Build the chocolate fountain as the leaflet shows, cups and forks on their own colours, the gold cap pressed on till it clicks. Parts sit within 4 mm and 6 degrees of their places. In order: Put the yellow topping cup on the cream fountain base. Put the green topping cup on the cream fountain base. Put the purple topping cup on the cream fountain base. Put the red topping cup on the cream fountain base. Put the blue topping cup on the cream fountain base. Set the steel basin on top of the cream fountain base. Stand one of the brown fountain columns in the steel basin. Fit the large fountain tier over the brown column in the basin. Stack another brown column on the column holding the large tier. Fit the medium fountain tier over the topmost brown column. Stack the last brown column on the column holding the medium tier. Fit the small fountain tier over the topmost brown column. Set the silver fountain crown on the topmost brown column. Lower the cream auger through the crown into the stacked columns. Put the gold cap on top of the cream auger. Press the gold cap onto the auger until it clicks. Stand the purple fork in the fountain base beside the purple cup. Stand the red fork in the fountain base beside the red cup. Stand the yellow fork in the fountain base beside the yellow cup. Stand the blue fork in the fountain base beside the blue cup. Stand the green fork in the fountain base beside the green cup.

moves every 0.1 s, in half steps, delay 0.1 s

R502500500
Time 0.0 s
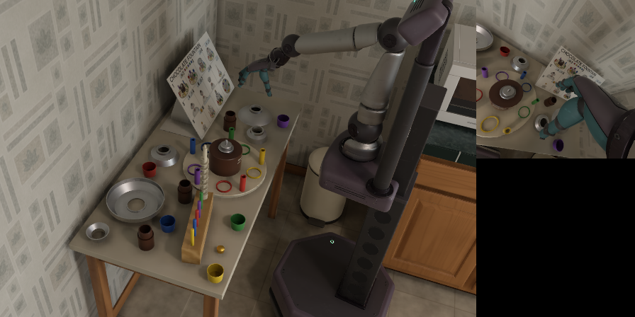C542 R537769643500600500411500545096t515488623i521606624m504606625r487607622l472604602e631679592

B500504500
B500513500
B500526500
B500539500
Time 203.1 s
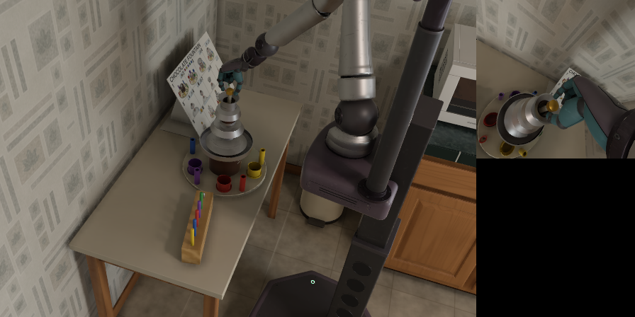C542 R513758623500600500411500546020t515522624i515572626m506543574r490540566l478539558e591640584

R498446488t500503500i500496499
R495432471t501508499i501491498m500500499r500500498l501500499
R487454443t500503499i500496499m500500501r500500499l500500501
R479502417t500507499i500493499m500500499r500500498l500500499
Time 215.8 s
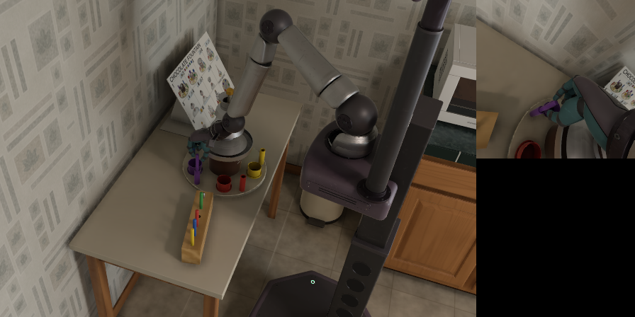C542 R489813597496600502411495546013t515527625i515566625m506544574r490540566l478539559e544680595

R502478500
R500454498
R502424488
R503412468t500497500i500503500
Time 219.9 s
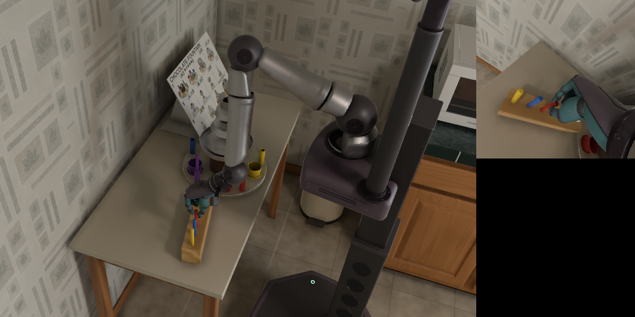C542 R491815531500600499404500530001t515535625i516559626m506544574r490540566l478539559e522680556

Rt501509497i501491497m500500497r500500497l501500497
Rt501510497i502490497
Rm500500497r500500497
Rt501510497m500500497r500500497l500500498
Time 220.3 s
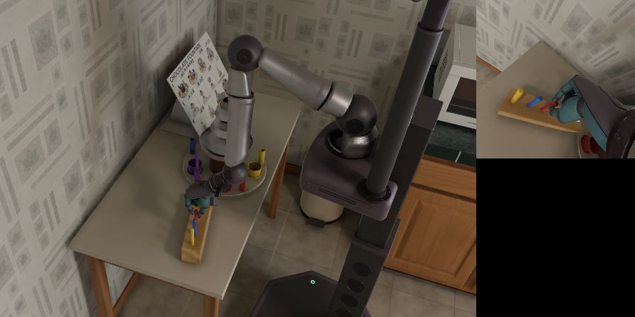C542 R491815531500600499404500530000t515536624i516558626m506544571r490540563l479539557e522681556

Rm500500497l500500498
Rm500500497r500500497l501501498
Rm500500497r500500497l501501498
R504496501
R504478501m500500497r500501497l500500498
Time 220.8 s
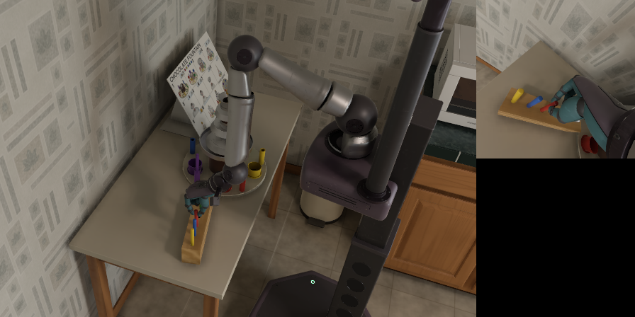C542 R491815531500600499404500530000t515536624i517558626m506544568r490540560l479540554e522681556

R504454501
R502430500e533434499
R502416500m500501498r499501499l500501499
R504408503
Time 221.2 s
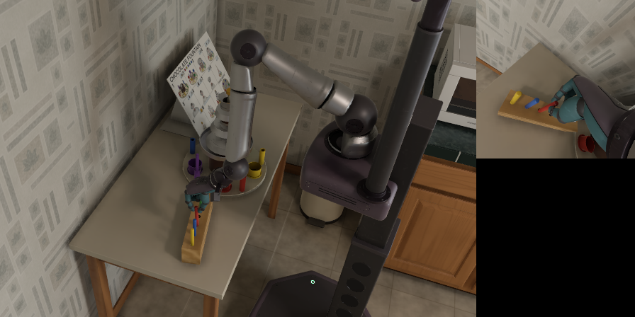C542 R491809531500600499404500530000t515536624i517558626m507544565r491541557l479540552e524674555

R507410507500498500500
R526430537500496500500m500500499r500501499l500501499
R549456571502494502500
R570476601502492502500
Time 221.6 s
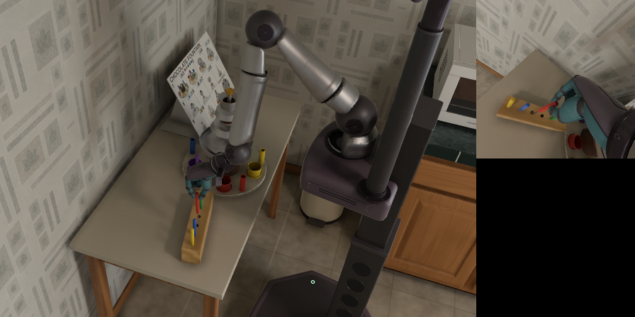C542 R493793534500600500404500528001t515536624i517558626m507545563r490542556l478542551e536658557

R578486613500490502500
R580488615500490502500e572488614
R582490615500490502500e584492616
R582490615500490502500e597494610
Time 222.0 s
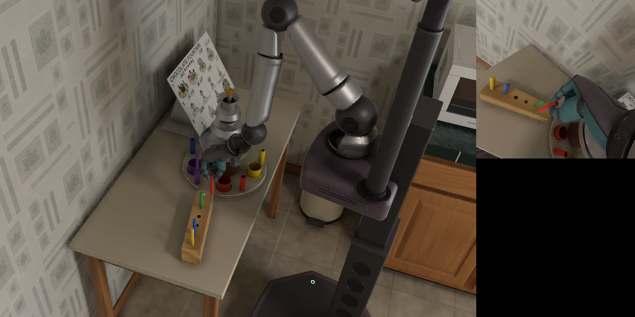C542 R504791551498600500403498524001t515536624i517558626m507545563r490542556l478542551e544656571

R582490615500490502500e611492600
R580490615500490502500e624494592
R580490615502490502500
R577496610502490502500
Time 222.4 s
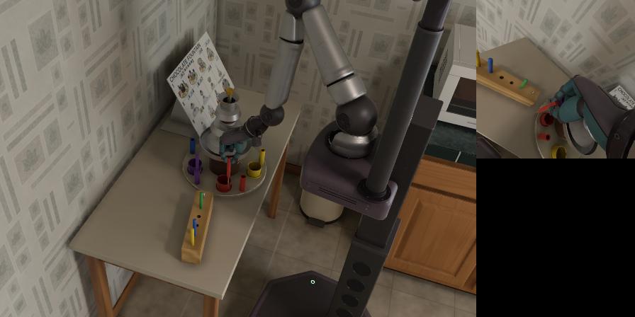C542 R519789573497600500402497517001t515536624i517558626m507545563r490542556l478542551e568654592

R572502601502490502500
R552522574
R533536546
R513532518
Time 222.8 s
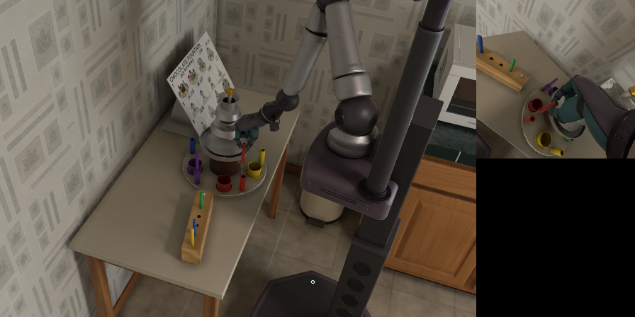C542 R530790588496600500401496513001t515536624i517558626m507545563r490542556l478542551e584656601

R503518505t502509497r500501500
hold
hold
R502498498
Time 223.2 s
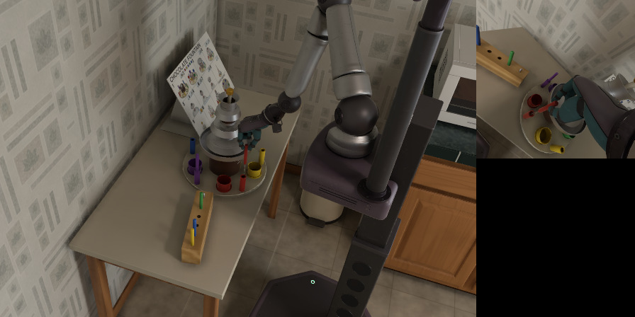C542 R531794591496600500401496512001t516536624i517558626m507545563r490543556l478542551e584660605

R502500498
R503506496500500502500
R503512496499500504500
R501518496
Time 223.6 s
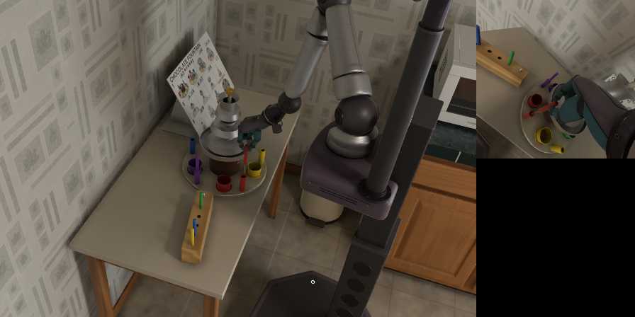C542 R531795590495600500401495512001t516536624i517558626m507545563r490543556l478542551e584660605

R502520498
hold
R502508498
hold
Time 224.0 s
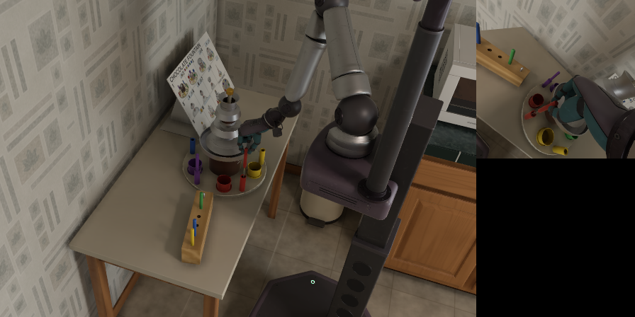C542 R531798590494600500401494512001t516536624i517558626m507545563r490543556l478542551e584664607

hold
hold
R500514498
R500532498
R500550500
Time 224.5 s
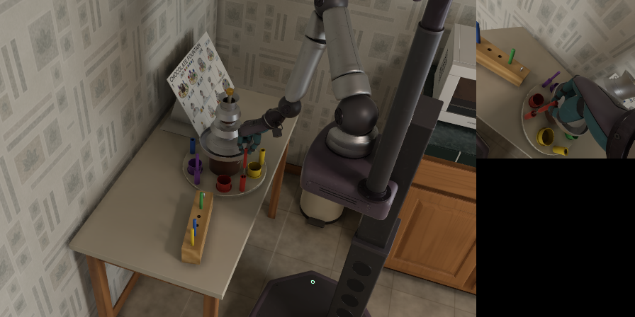C542 R531799590494600500401494512001t516536624i517558626m507545563r490543556l478542551e582667609

R500556500
R502552500
R502542498
R502534498
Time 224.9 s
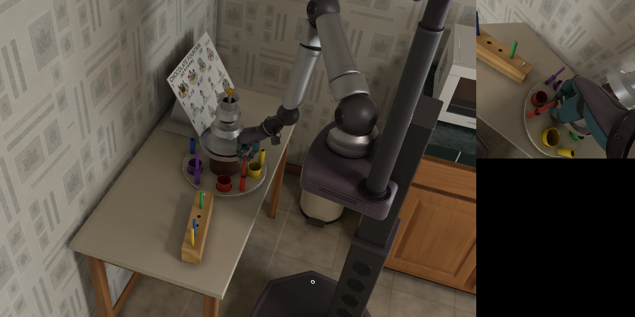C542 R531808590494600500401494512001t516536624i517558626m507545563r490543556l478542551e579676613

R502528498
R502520498
R500510500t501507498i500493497
R500504500t500502499i500497499
